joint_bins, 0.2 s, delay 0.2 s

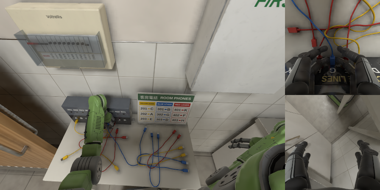R joints 66 -14 59 69 116 153 10, 242 -561 981, 0 0 -100, 77 64 0, 126, tips 18 -74 147, 18 74 147, -18 74 147, -18 -74 147. L joints -2 11 20 73 133 130 34, 535 182 890, 0 0 -100, 18 98 0, 22, tips 18 19 147, 18 -20 147, -18 -17 146, -18 19 147. Torso joints 809. Base. Camera 110 -10 1653, 66 -7 -75, -11 -99 0

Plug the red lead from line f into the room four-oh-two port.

128 128 128 128 128 128 128 255 128 128 128 128 128 128 128 128 128 128 128 128 127 114 139 138 119 141 108 44 128 128 128 128 128 128 128 129 128 128 127 128 128 128 128 128
